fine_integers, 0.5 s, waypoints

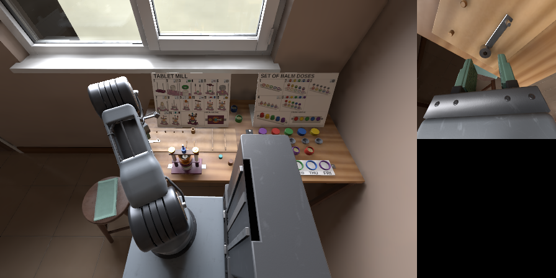R 293 -456 800, -1 0 -100, -76 65 1, 40. Base. Head -89 54. Camera -58 93 1547, 1 -58 -81, -100 -2 0
29261,-45619,79992,13057,-28501,-44,3992,0,0,0,-15496,9479

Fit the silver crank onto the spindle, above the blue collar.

29412,-45740,75750,13309,-28435,66,3992,-1,-2,-1,-15492,9479
